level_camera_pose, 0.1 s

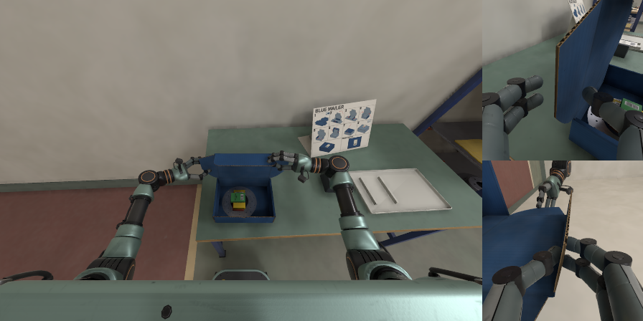R 121 504 398, -97 10 21, -10 -99 0, 0, tips 0 -8 145, 12 9 146, -12 4 146. L -168 609 448, 82 26 51, 53 0 -85, 44, tips 0 31 145, 12 -30 147, -12 -30 147. Base. Head 0 52. Camera 1595, 0 78 62, 100 0 0
R530626349403510521490401500000t500500500i500500500m500500500 L458652362582526551553500415044t500500500i500500500m500500500 B500500500 E500500

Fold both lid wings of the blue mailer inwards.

R530630350404509526483407468000t500520489i500477490m500487493 Lm500501500 E499500
